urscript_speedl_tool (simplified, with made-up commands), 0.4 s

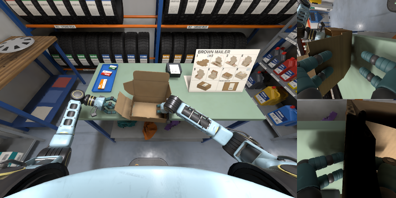R 112 607 334, -1 93 38, -100 -1 -1, 3, tips 19 -9 108, 19 10 107, -19 7 107, -19 -12 108. L -193 543 311, 90 43 -6, -43 90 3, 52, tips 18 34 117, 19 -34 117, -19 -35 118, -19 34 117. Base. Head 0 55. Camera 1490, 0 82 57, 100 0 0

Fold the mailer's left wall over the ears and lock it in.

right: speedl(in_tool([0.001, 0.000, -0.001, 0.00, 0.00, 0.00]), a=5)
right: rq_move(255)
right: set_thumb([0.000, 0.000, 0.000])
right: set_index([0.000, 0.000, 0.000])
right: set_middle([0.000, 0.000, 0.000])
right: set_ring([0.000, 0.000, 0.000])
left: speedl(in_tool([-0.002, -0.081, 0.126, -0.51, -0.05, -0.02]), a=5)
left: rq_move(137)
left: set_thumb([0.000, 0.000, 0.000])
left: set_index([0.000, 0.000, 0.000])
left: set_middle([0.000, 0.000, 0.000])
left: set_ring([0.000, 0.000, 0.000])
set_base([0.000, 0.000, 0.000])
set_head([0.00, 0.00])
